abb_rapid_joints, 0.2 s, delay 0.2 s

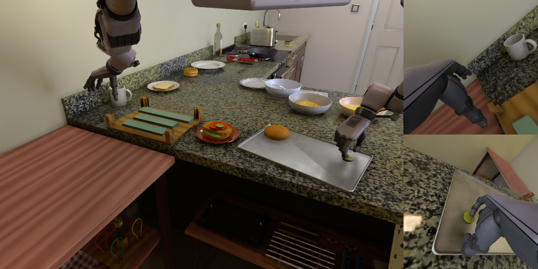R joints -45 46 58 -67 59 27, 24 -497 13, -2 -7 -100, 8 99 -7, 25, tips 15 19 109, 23 74 109, 5 44 74, -11 40 66, -27 38 60. L joints 50 -8 29 133 44 -125, 734 152 163, 18 14 -97, -87 -45 -22, 96, tips 15 12 123, 26 -105 124, 5 -106 125, -16 -106 122, -40 -102 103. Torso joints 743. Base. Camera -383 378 530, 75 -47 -47, -53 -85 -1
T_ROB_R: MoveAbsJ [-45.0,46.4,58.2,-67.4,58.5,26.6], vmax, fine, tool0;
T_ROB_R: g_MoveTo 24.8;
T_ROB_R: Set_thumb [15.4,19.0,108.7];
T_ROB_R: Set_index [23.4,74.0,109.5];
T_ROB_R: Set_middle [5.0,43.6,74.4];
T_ROB_R: Set_ring [-11.3,40.0,65.6];
T_ROB_R: Set_little [-27.1,37.9,59.6];
T_ROB_L: MoveAbsJ [49.8,-7.9,29.3,133.4,43.9,-124.9], vmax, fine, tool0;
T_ROB_L: g_MoveTo 96.0;
T_ROB_L: Set_thumb [15.0,12.0,123.1];
T_ROB_L: Set_index [25.9,-105.4,124.4];
T_ROB_L: Set_middle [5.0,-106.2,125.3];
T_ROB_L: Set_ring [-16.1,-106.4,121.7];
T_ROB_L: Set_little [-39.7,-102.0,103.2];
Set_torso [742.7];
Set_base [0.0,0.0,0.0];

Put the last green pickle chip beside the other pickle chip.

T_ROB_R: MoveAbsJ [-42.2,46.5,59.3,-75.0,65.4,37.9], vmax, fine, tool0;
T_ROB_R: g_MoveTo 24.3;
T_ROB_R: Set_thumb [15.6,19.4,108.7];
T_ROB_R: Set_index [23.6,73.5,109.7];
T_ROB_R: Set_middle [5.0,43.7,74.5];
T_ROB_R: Set_ring [-11.5,40.0,65.7];
T_ROB_R: Set_little [-27.2,37.9,59.7];
T_ROB_L: MoveAbsJ [49.7,-7.9,29.4,133.4,43.9,-125.0], vmax, fine, tool0;
